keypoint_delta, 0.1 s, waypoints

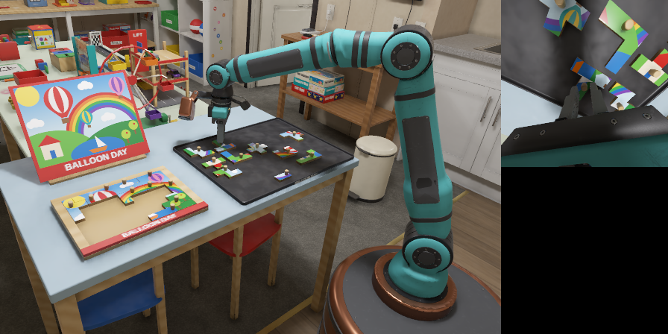R -68 598 1219, 0 100 0, -10 0 -99, 22. Camera 1422, 3 50 86, 100 -6 0

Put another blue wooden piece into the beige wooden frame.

R500516500499500496500500505
